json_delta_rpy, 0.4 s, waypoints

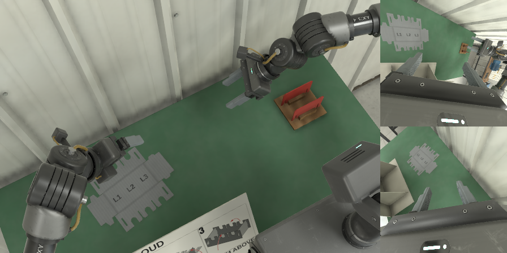R 532 -7 227, 20 66 -73, 92 -37 -8, 62. L 445 327 394, 24 -52 -82, -2 -85 53, 100. Camera 14 324 1423, 37 -15 -92, -46 -88 -5

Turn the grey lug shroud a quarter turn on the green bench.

{"right": {"position": {"x": 36.2, "y": 12.6, "z": -97.5}, "rotation": {"roll": -3.0, "pitch": 2.7, "yaw": 4.5}, "grip": 0.50}, "left": {"position": {"x": -26.4, "y": -11.4, "z": -106.3}, "rotation": {"roll": 12.9, "pitch": 8.5, "yaw": 5.0}}}
